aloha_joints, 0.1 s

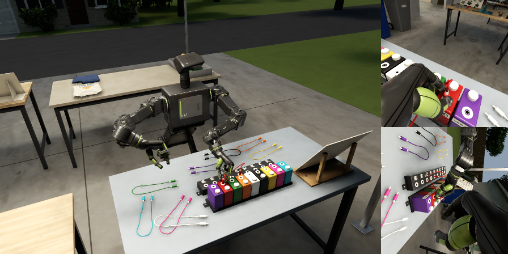R joints 95 48 -66 45 124 -91 -121, 613 -347 256, 64 25 -72, -37 93 0, 12, tips 15 28 124, 15 66 125, 7 43 74, -10 40 66, -22 39 59. L joints 83 -1 -82 64 29 -74 130, 678 -89 121, 48 -47 -74, -70 -71 -1, 0, tips 18 -41 122, 16 -61 127, 7 -45 62, -10 -42 56, -22 -42 50. Torso joints 358. Base. Camera 1495 -566 935, -81 32 -49, 39 92 -4
[1.448, -0.020, -1.437, 1.112, 0.507, -1.298, 2.263, 0.00, 0.018, -0.041, 0.122, 0.016, -0.061, 0.127, 0.007, -0.045, 0.062, -0.010, -0.042, 0.056, -0.022, -0.042, 0.050, 1.666, 0.840, -1.160, 0.793, 2.169, -1.583, -2.115, 0.13, 0.015, 0.028, 0.124, 0.015, 0.066, 0.125, 0.007, 0.043, 0.074, -0.010, 0.040, 0.066, -0.022, 0.039, 0.059, 0.358, 0.000, 0.000, 0.000]

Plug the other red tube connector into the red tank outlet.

[1.452, -0.021, -1.429, 1.120, 0.519, -1.311, 2.256, 0.00, 0.022, -0.077, 0.101, 0.025, -0.014, 0.098, 0.007, -0.045, 0.062, -0.010, -0.042, 0.056, -0.022, -0.042, 0.050, 1.667, 0.843, -1.160, 0.798, 2.170, -1.582, -2.113, 0.12, 0.016, 0.028, 0.124, 0.015, 0.066, 0.125, 0.007, 0.043, 0.074, -0.010, 0.040, 0.066, -0.021, 0.039, 0.058, 0.358, 0.000, 0.000, 0.000]
